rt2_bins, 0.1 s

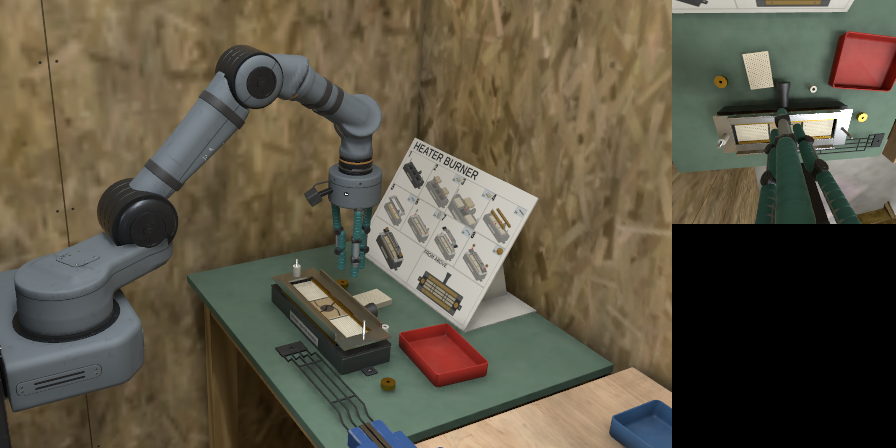R 616 97 130, 2 0 -100, 65 -76 1, 28. Base. Camera -110 -1090 826, 46 79 -40, 87 -49 3

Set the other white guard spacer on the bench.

0 121 145 129 128 128 128 199 128 128 128
